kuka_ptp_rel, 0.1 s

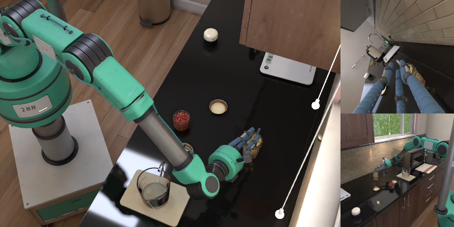R joints -30 52 26 53 80 81 50, 673 711 136, -48 84 -24, 87 50 0, 22. Torso joints 181. Camera 1338 202 1430, -54 18 -82, 35 94 -3

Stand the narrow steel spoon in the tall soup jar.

PTP_REL {A1 0.71, A2 -1.00, A3 -0.22, A4 0.48, A5 -0.48, A6 0.61, A7 0.67}
GRIP(62.2)
